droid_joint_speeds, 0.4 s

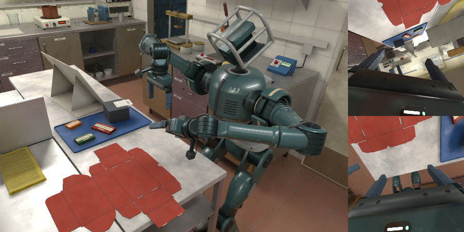R joints 127 28 -97 95 -57 98 -113, 407 -90 253, 0 0 -100, 0 -100 0, 110. L joints 111 51 -103 99 -30 46 -92, 490 70 222, 11 -87 -47, 83 -18 52, 110. Torso joints 343. Base. Camera 978 723 751, -54 -68 -50, -79 61 3

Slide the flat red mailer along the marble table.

[0.00, 0.00, 0.00, 0.00, 0.00, 0.00, 0.00, 0.00, 0.16, -0.15, 0.08, -0.09, -0.88, 0.88, -0.68, 0.00, -0.001, 0.000, 0.000, 0.000]
